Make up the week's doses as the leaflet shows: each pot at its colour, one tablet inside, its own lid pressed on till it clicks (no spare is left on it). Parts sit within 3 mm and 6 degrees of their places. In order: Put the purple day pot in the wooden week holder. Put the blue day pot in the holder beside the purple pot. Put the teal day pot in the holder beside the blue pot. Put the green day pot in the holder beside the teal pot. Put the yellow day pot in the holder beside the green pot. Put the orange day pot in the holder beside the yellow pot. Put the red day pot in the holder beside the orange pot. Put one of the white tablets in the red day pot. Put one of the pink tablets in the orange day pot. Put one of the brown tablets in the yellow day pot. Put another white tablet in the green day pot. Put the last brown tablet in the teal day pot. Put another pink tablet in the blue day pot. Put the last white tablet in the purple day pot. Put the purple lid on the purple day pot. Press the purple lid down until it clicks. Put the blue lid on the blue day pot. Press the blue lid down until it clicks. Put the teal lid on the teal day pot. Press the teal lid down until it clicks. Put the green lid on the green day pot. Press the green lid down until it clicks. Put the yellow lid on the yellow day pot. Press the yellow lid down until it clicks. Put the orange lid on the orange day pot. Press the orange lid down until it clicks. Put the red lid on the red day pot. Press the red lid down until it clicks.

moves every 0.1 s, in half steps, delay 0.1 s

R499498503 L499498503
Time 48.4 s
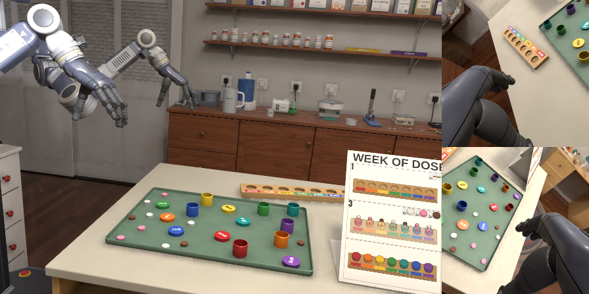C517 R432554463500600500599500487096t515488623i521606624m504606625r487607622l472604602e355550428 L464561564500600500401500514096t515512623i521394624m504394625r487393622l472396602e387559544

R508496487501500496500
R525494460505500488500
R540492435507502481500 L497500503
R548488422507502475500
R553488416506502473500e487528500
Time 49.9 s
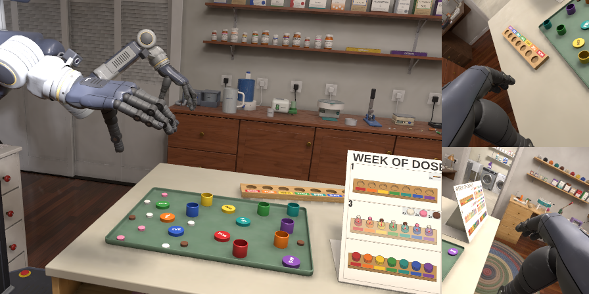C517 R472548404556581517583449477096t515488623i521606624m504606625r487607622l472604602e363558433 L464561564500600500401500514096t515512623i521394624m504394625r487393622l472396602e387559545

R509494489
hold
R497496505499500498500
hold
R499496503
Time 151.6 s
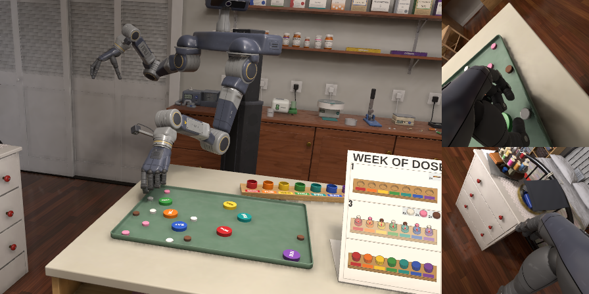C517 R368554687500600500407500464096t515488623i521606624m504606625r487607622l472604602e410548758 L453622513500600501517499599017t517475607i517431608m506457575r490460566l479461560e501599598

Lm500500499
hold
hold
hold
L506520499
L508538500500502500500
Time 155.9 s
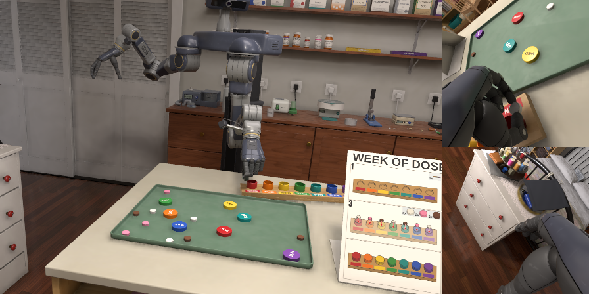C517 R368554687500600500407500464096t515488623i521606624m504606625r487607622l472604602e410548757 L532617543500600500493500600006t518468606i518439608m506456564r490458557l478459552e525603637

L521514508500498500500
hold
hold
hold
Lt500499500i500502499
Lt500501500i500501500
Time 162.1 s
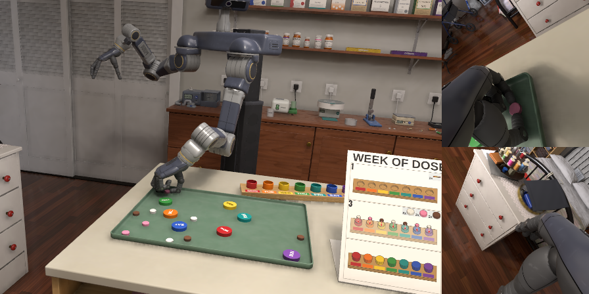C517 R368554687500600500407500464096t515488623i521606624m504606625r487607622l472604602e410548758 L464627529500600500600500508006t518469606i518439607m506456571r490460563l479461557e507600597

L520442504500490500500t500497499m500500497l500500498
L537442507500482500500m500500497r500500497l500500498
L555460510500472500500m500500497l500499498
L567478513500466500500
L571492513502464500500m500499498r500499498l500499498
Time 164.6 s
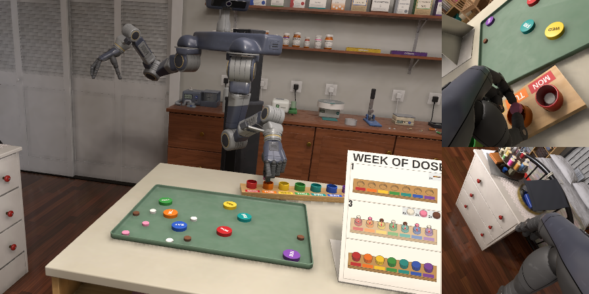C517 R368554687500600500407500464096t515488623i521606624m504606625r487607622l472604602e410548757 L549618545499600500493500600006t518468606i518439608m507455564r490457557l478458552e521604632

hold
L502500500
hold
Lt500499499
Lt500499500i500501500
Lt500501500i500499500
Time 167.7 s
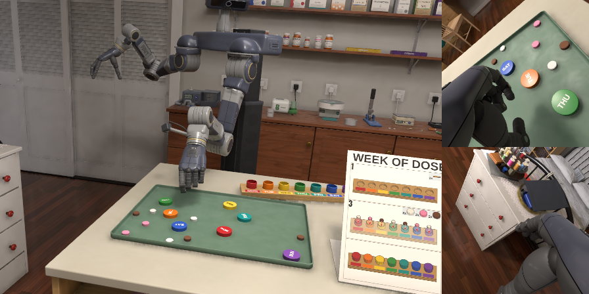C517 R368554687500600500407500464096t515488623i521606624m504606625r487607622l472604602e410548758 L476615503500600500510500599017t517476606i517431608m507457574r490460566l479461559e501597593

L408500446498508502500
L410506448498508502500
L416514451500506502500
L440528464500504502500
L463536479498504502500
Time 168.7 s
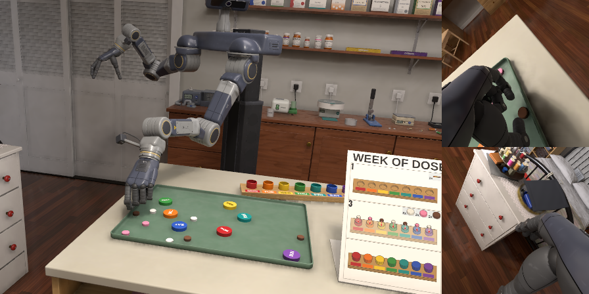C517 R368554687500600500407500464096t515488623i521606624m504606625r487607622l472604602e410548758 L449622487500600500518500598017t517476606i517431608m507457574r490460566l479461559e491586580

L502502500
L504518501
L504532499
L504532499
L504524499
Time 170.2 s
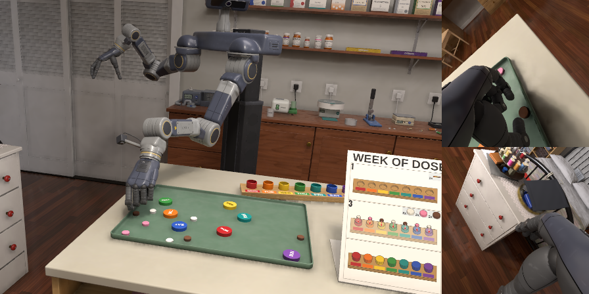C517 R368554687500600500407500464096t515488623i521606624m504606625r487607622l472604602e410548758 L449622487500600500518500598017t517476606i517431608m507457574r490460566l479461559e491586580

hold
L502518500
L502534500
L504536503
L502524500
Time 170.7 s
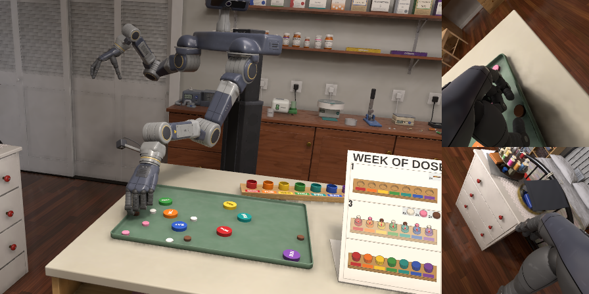C517 R368554687500600500407500464096t515488623i521606624m504606625r487607622l472604602e410548758 L449628487500600500518500598017t517476606i517431608m507457574r490460566l479461559e491587581

L502512500
L502502500
hold
hold
Lt501495500i501504501
hold
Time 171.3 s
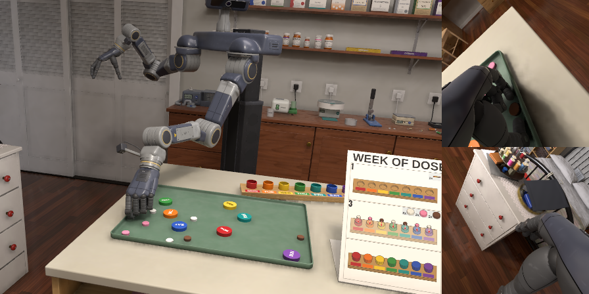C517 R368554687500600500407500464096t515488623i521606624m504606625r487607622l472604602e410548758 L449629487500600500518500598015t517474606i517432607m507457574r490460566l479461559e492587581

Li500505500
Lt500498500i500505500
Li500505500
Lt500498500i501504501
Lt500501500i500501500
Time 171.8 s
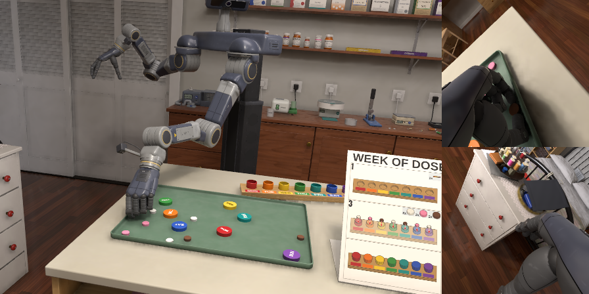C517 R368554687500600500407500464096t515488623i521606624m504606625r487607622l472604602e410548758 L449629487500600500518500598007t518470607i518439608m507457574r490460566l479461559e492587581

Lt500498499i500502499m500500498r500500498l500500499
L502490500t500497498i500502498m500500497r500500497l500500497
L502466500t500496498i500504499m500500497l501500497
L515444507t500497499m500500497r500500497
L539436520500496500500t500499500i500503500m500500497r500500497l500499498
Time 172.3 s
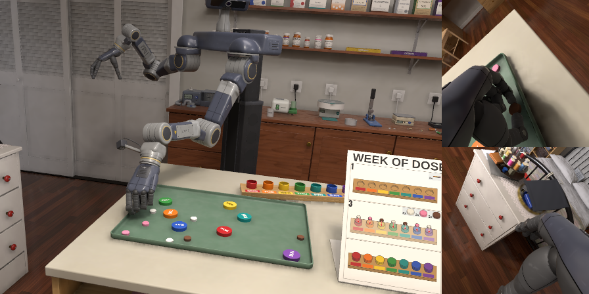C517 R368554687500600500407500464096t515488623i521606624m504606625r487607622l472604602e410548758 L450623487500600500518500598006t518469606i518439608m507457570r490460562l479461556e492587581

L565448533500494500500r500499498
L585472545500494500500i500503498m500499499
L597492549502494500500i501504498
L600498550502494500500t500498499m500500499r499499499l500500499
L599500549500494500500t500498498i501504498
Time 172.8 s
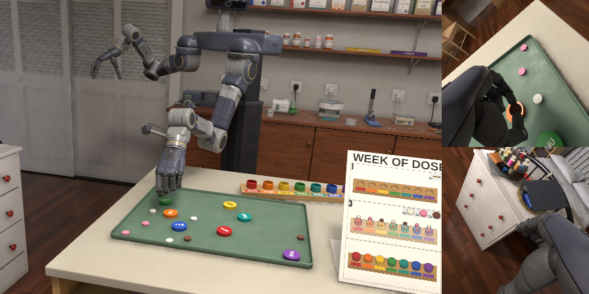C517 R368554687500600500407500464096t515488623i521606624m504606625r487607622l472604602e410548758 L472615499500600500512500599006t518469607i518439608m507456568r490459560l478459555e501597591

L599502549500494500500t500497498m500500498r500499498l500500498
L598502551502494498500m500499498
L600500552502494498500m500499498r500500498
L599500549502494500500t500498499
L599500549500494500500
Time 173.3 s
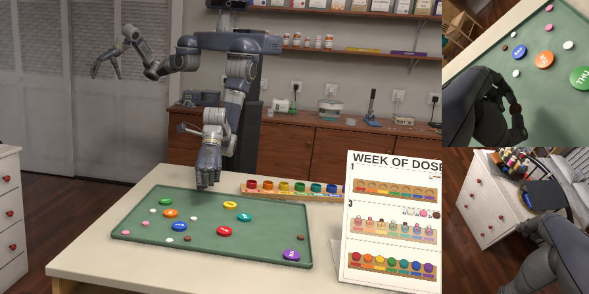C517 R368554687500600500407500464096t515488623i521606624m504606625r487607622l472604602e410548758 L499616512500600500506500600006t518468606i518439608m507455565r490458558l478459553e511603605

L597500549500494500500
L597500549502494500500t500499499
L599500549502494500500t500500499i500503498m500500501r500500501l501500501
L598500551500492500500m500501502r500500502
L596500551500492500500l501500502
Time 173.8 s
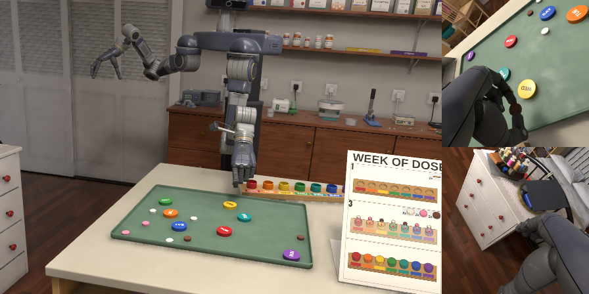C517 R368554687500600500407500464096t515488623i521606624m504606625r487607622l472604602e410548758 L525615526500600499500501600007t518469606i518439607m507456566r490458559l479460553e518605617

L597500549502494498500m500500502
L599500549502494498500
L597502549500494500500
L595502549500494500500
L593506548500494500500
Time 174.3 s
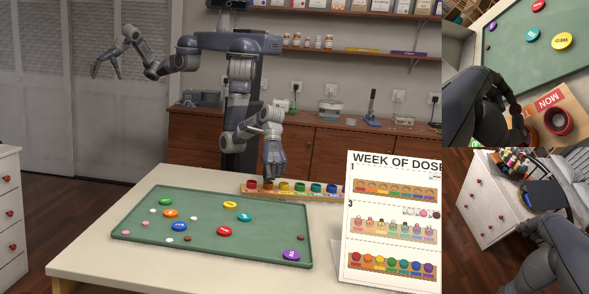C517 R368554687500600500407500464096t515488623i521606624m504606625r487607622l472604602e410548757 L551616540500600500494500600007t518469606i518439607m507456568r490458560l479460554e519605621

L576512539500494500500
L554518527
L530518514
L513508507
hold
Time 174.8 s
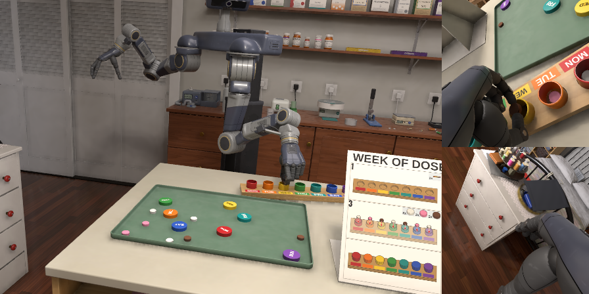C517 R368554687500600500407500464096t515488623i521606624m504606625r487607622l472604602e410548757 L563619546500600500492500600007t518469606i518439607m507456568r490458560l479460554e518605620

L502500500
hold
Lt500499500i500501500
Lt500499500i500501500
Lt500502500i500499500
Lt500504500i500497500
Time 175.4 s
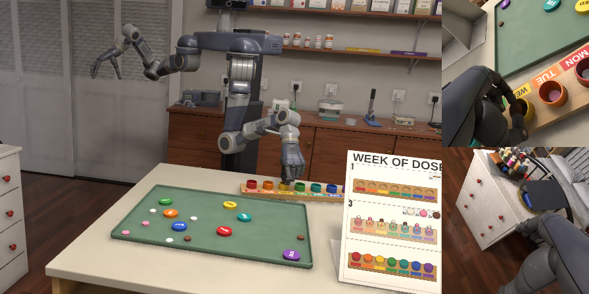C517 R368554687500600500407500464096t515488623i521606624m504606625r487607622l472604602e410548757 L563619546500600500492500600008t518470607i518438608m507456568r490458560l479460554e518605620

Lt500505499i500496499
Lt499505500i499494500m500500502r500501502l500500501
Lt499502500i499495500m500501504r500502503l500501502
Lm500501505r500501504l500502503
L491492494r500501503
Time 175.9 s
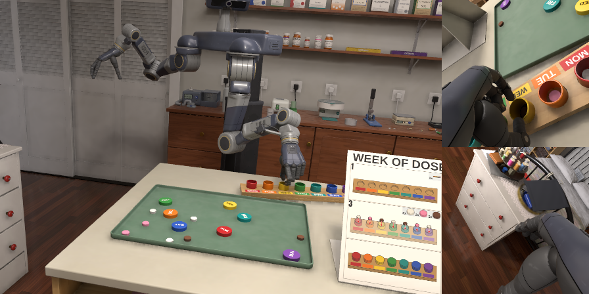C517 R368554687500600500407500464096t515488623i521606624m504606625r487607622l472604602e410548757 L563619546500600500492500600016t517475606i517431608m507457572r490460563l479461557e518605620

L468478484r500500502l500500502
L444476471m500500501r500500502
L422486459l501500502
L409494452
L406498449
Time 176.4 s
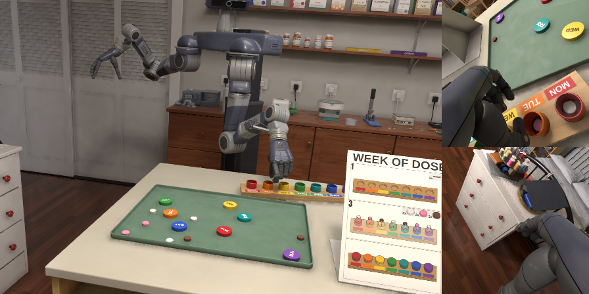C517 R368554687500600500407500464096t515488623i521606624m504606625r487607622l472604602e410548757 L546615537500600500492500600016t517475606i517431608m507457574r490460566l479461560e519605621

L406500449
L406500449
L406498449
L405500451
L405500451
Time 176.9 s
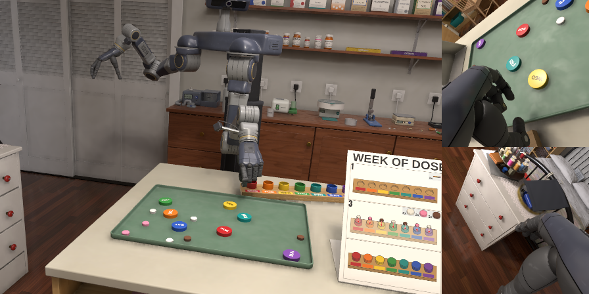C517 R368554687500600500407500464096t515488623i521606624m504606625r487607622l472604602e410548757 L520615523500600500492500600016t517475606i517431608m507457574r490460566l479461560e517605614

L406500449
L406498449
L405498451
L405500451
L407500452
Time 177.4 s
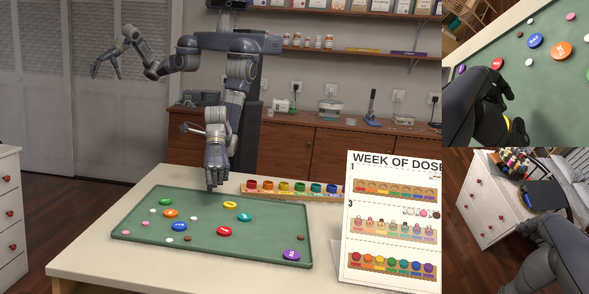C517 R368554687500600500407500464096t515488623i521606624m504606625r487607622l472604602e410548758 L493615509500600500492500600016t517475606i517431608m507457574r490460566l479461560e508602601

L408498450
L406498449500498502500
L407502452
L409508452
L424520461
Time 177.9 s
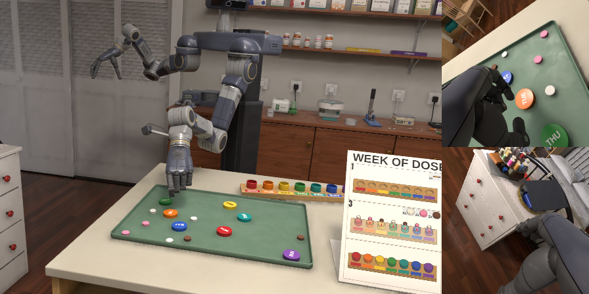C517 R368554687500600500407500464096t515488623i521606624m504606625r487607622l472604602e410548758 L467616496500600501491499600016t517475606i517431608m507457574r490460566l479461560e496593588

L448534474
L476534487
L495518495
L502504500
hold
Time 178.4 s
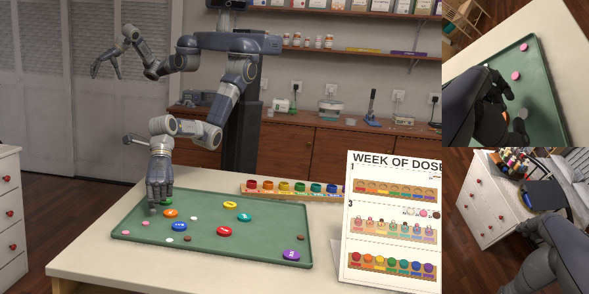C517 R368554687500600500407500464096t515488623i521606624m504606625r487607622l472604602e410548758 L460622492500600500491500600016t517475606i517431608m507457574r490460566l479461560e493591585

hold
hold
L504518501
L504534501
L504534501
L504524501
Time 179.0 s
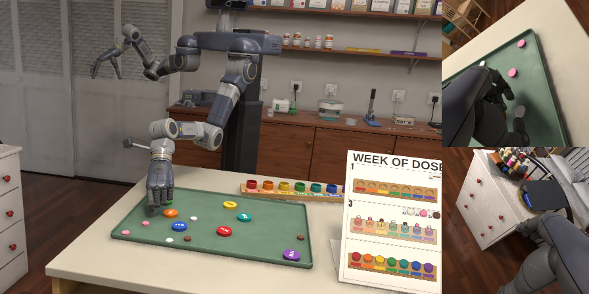C517 R368554687500600500407500464096t515488623i521606624m504606625r487607622l472604602e410548758 L460627492500600500491500600016t517475606i517431608m507457574r490460566l479461560e494592586

L504512501500502500500
hold
L502502500500500500500
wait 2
L502500502t500496500i500503501
Lt500495500i500504501
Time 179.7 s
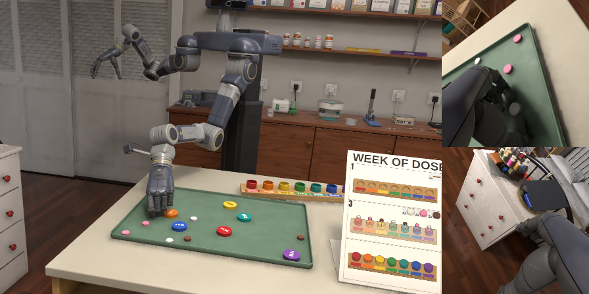C517 R368554687500600500407500464096t515488623i521606624m504606625r487607622l472604602e410548758 L460629492500600500491500600016t517475606i517431607m507457574r490460566l479461560e495592587

Li500505500
Li500505500
Lt500498500i500505500
Li500504500
Lt500501500i500501500
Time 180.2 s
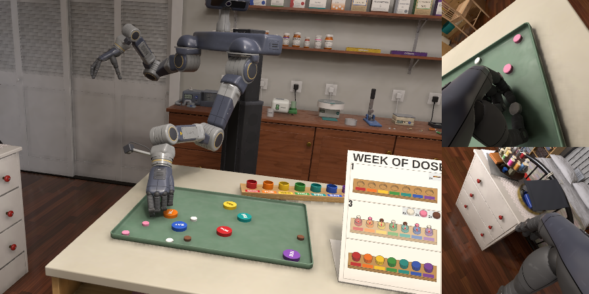C517 R368554687500600500407500464096t515488623i521606624m504606625r487607622l472604602e410548758 L460629492500600500492500600007t517470607i518438608m507457574r490460566l479461560e495592587

Lt500499499i500502499m500500499r500500499l500499499
L502498500t501498498m500500497r500500497l500500497
L502478500t501496498i501504499
L506454501m500500497r500500497l501500497
L528438512m500500497r500500497
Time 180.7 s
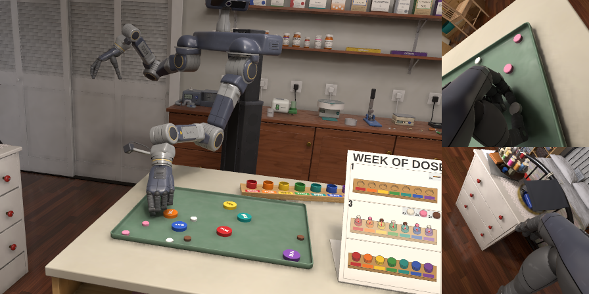C517 R368554687500600500407500464096t515488623i521606624m504606625r487607622l472604602e410548758 L460626492500600500492500600006t518469606i518439608m507457571r490460563l479461557e494592586

L554440525m500500497r500500497l501499498
L579460535t500498499m500500497r500500497l500500498
L594482542m500500497l500500498
L599496545
L601500546i500505498m500499498r500499499l500499499
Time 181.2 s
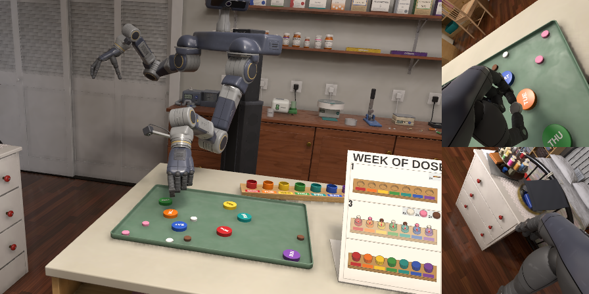C517 R368554687500600500407500464096t515488623i521606624m504606625r487607622l472604602e410548758 L479616500500600500492500600005t518468606i518439608m507457566r490460559l479461554e503598594

L601500546
L599500545
L599500547r499499499l500499499
L599500545
L599500545
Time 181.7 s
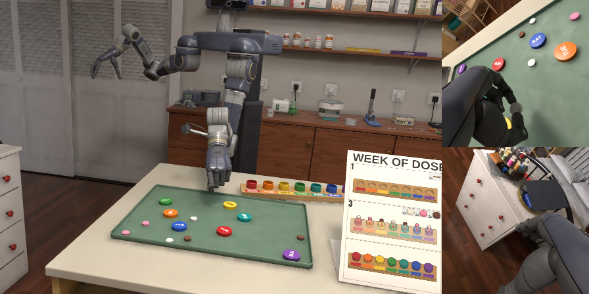C517 R368554687500600500407500464096t515488623i521606624m504606625r487607622l472604602e410548758 L506616513500600500492500600006t518468606i518439608m507456565r490459558l479459552e513604607

L599500545
L599500545
L599500545
L599500545
L599500545
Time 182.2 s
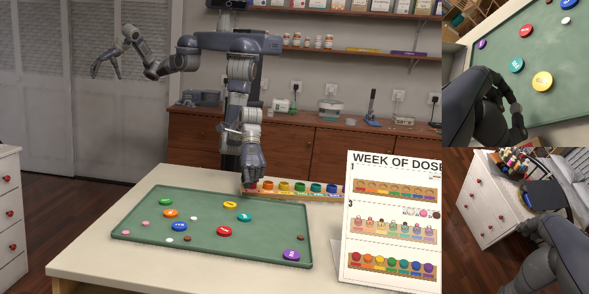C517 R368554687500600500407500464096t515488623i521606624m504606625r487607622l472604602e410548758 L532615526500600500492500600006t518468606i518439608m507456565r490459558l478459552e518605615

L599500545
L599500545
L599500545
L599502545
L595504545
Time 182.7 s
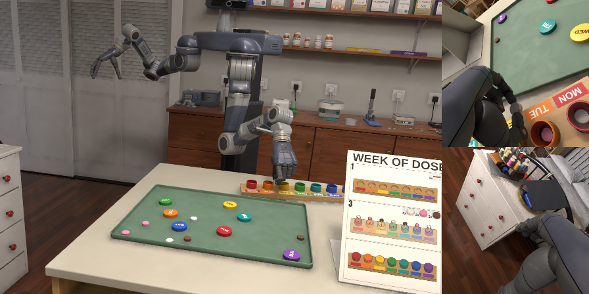C517 R368554687500600500407500464096t515488623i521606624m504606625r487607622l472604602e410548757 L559615538500600500492500600006t518468606i518439608m507456565r490459558l478459552e518605612

L588508541
L567514531
L543518518
L520514510
Lt499499499i501505497r500499499
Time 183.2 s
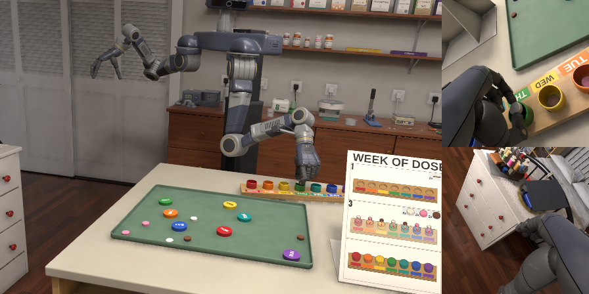C517 R368554687500600500407500464096t515488623i521606624m504606625r487607622l472604602e410548757 L577619546499600500492500600006t518468606i518439608m507456565r490459558l478459552e520604605

hold
hold
L502500500t500499500i501503499
Lt501500500i500500501
Lt500501500i499498500
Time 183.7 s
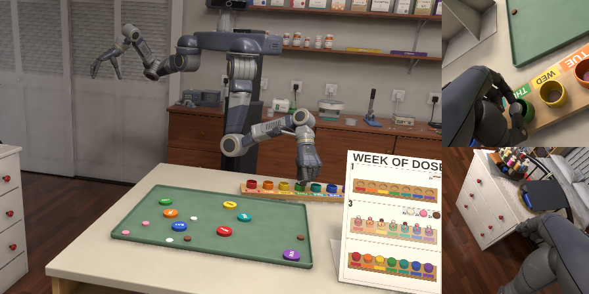C517 R368554687500600500407500464096t515488623i521606624m504606625r487607622l472604602e410548757 L577619546500600500492500600006t518469607i518439608m507456565r490458557l478459552e520604605

Lt500503500i499497500
Lt500504501i500496499
Lt499506501i499494500m500500502r500500502l500500502
Lt499504500m500501505r500500504l500501504
Lt499502499m500500506r500501503l500501503
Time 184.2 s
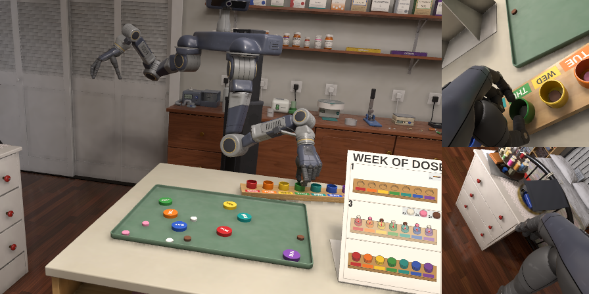C517 R368554687500600500407500464096t515488623i521606624m504606625r487607622l472604602e410548757 L577619546500600500492500600015t517475608i517432608m507456566r490458558l478459553e520604605

Lt500500499m500500506r500500502
Lm499500504r500502504l500500502
L500492488m499500503
L496476467500502500500r500501503
L489474441m500500501r500500502l501500502
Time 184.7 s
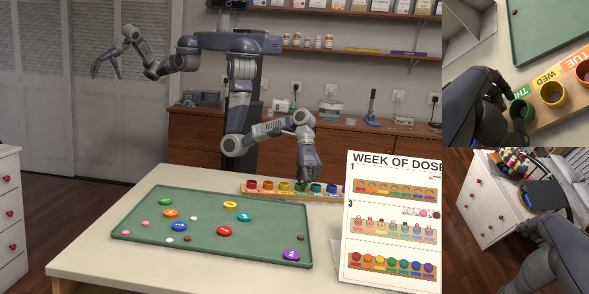C517 R368554687500600500407500464096t515488623i521606624m504606625r487607622l472604602e410548757 L577618544500600500492500600017t517475607i517431608m506456574r490460564l478460557e521603601

L484486415500504500500
L483494399500506500500
L481498397l500501501
L481500397498504500500
L481500397498506500500
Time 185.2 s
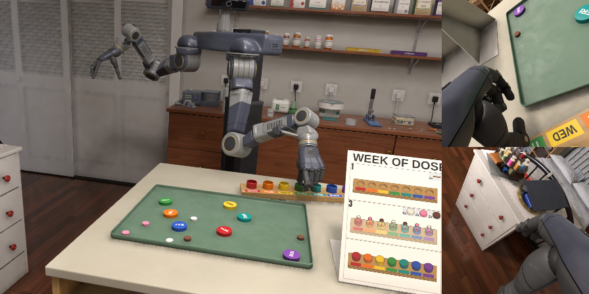C517 R368554687500600500407500464096t515488623i521606624m504606625r487607622l472604602e410548757 L572615520500600501496499600017t517475606i517431608m506456574r490460566l478460559e522598586

L481498397498504500500
L481498397498504498500
L481498397498506500500
L481500397498506500500
L481504397498504500500
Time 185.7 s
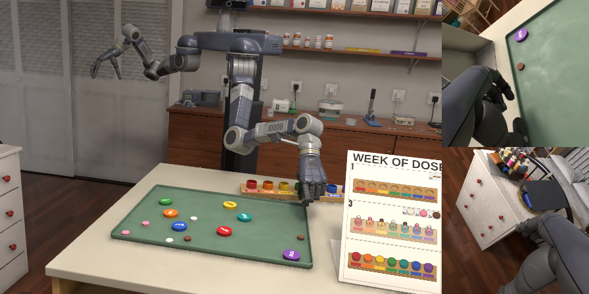C517 R368554687500600500407500464096t515488623i521606624m504606625r487607622l472604602e410548758 L567615491500600501501499600017t517475606i517431608m506456574r490460566l478461559e524587570

L481510399498504500500
L485520418
L490534445498502500500
L495534473
L501518492
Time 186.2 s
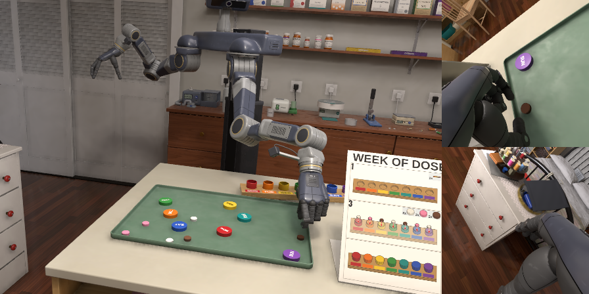C517 R368554686500600500407500464096t515488623i521606624m504606625r487607622l472604602e410548758 L562621469500600501505499600017t517475606i517431608m506456574r490460566l478461559e528577561

L502504500
L502498502498500500500
hold
L502510502
L502528500
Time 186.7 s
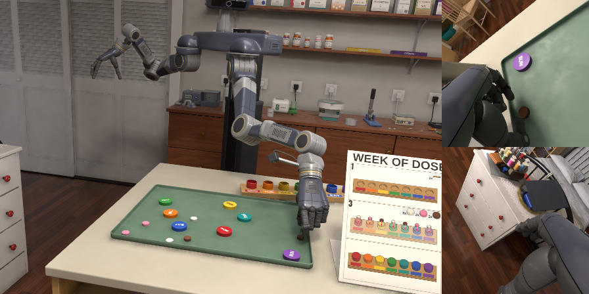C517 R368554687500600500407500464096t515488623i521606624m504606625r487607622l472604602e410548758 L562622468500600500505500600017t517475606i517431608m506456574r490460566l478461559e529577561

L502534500
L502528500
L504518501
hold
hold
